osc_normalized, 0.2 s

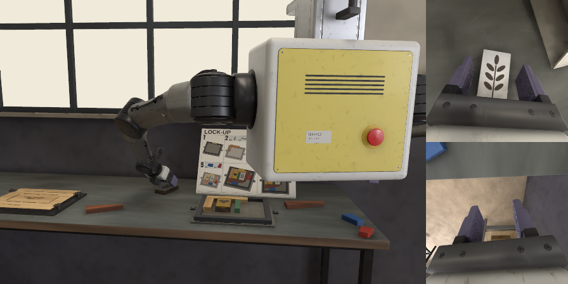R 440 -395 974, 1 10 -99, 100 -6 0, 49. L 717 366 897, 64 -44 -63, -56 -83 1, 70. Base. Camera -685 307 1288, 98 -10 -15, -10 -100 1

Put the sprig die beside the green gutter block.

[0.000, 0.000, 0.000, 0.000, 0.000, 0.000, -0.04, 0.017, -0.013, -0.073, 0.008, -0.008, 0.011, -0.49, 0.000, 0.000, 0.000]
